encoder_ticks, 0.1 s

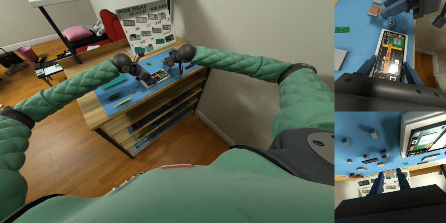R joints 65 56 -73 120 -140 54 49, 805 -183 64, 72 32 -62, -41 91 0, 34. L joints 62 37 -71 118 63 -60 11, 702 -57 39, 28 -61 -74, -91 -42 0, 75. Torso joints 579. Base. Camera 129 -18 505, 54 -13 -83, -24 -97 0
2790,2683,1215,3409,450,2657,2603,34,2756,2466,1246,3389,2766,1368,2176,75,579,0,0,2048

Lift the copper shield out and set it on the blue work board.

2798,2674,1215,3360,482,2632,2556,32,2759,2465,1235,3386,2762,1371,2178,70,579,0,0,2048
